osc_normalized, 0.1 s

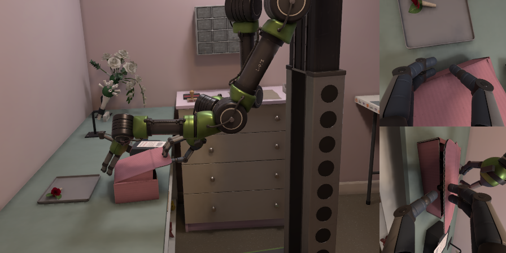R 442 12 115, 85 7 -52, 51 9 85, 18, tips 0 -18 145, 12 17 147, -12 17 147. L 659 6 93, 42 -30 -86, -39 -91 12, 23, tips 0 21 145, 12 -19 147, -12 -20 146. Base. Camera 552 1369 614, -14 -95 -27, -99 15 -5

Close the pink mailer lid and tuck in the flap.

[-0.006, 0.001, -0.054, 0.004, 0.010, 0.000, 0.72, 0.000, 0.000, 0.000, 0.000, 0.000, 0.000, 0.000, 0.000, 0.000, -0.005, 0.001, -0.008, 0.000, 0.000, 0.000, 0.63, 0.000, 0.000, 0.000, 0.000, 0.000, 0.000, 0.000, 0.000, 0.000, 0.000, 0.000, 0.000]
